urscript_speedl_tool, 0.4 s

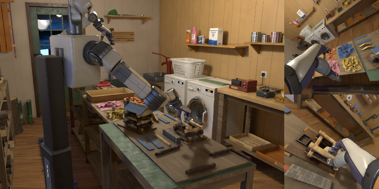R 269 570 1600, 0 100 0, 91 0 41, 13, tips 15 32 124, 24 60 125, 6 60 125, -10 42 56, -22 41 51. L -269 74 2000, 0 100 0, -77 0 -64, 96, tips 15 12 123, 21 -106 124, 4 -106 125, -13 -107 122, -28 -104 102. Base. Camera 685, 0 23 97, 100 0 0

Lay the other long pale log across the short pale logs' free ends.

speedl(in_tool([0.002, -0.004, 0.014, -0.04, 0.03, -0.02]), a=5) # right
rq_move(255) # right
set_thumb([0.000, 0.000, 0.000]) # right
set_index([0.000, 0.000, 0.000]) # right
set_middle([0.000, 0.000, 0.000]) # right
set_ring([0.000, 0.000, 0.000]) # right
set_little([0.000, 0.000, 0.000]) # right
speedl(in_tool([0.000, 0.000, 0.000, 0.00, 0.00, 0.00]), a=5) # left
rq_move(0) # left
set_thumb([0.000, 0.000, 0.000]) # left
set_index([0.000, 0.000, 0.000]) # left
set_middle([0.000, 0.000, 0.000]) # left
set_ring([0.000, 0.000, 0.000]) # left
set_little([0.000, 0.000, 0.000]) # left
set_base([0.000, 0.000, 0.000])
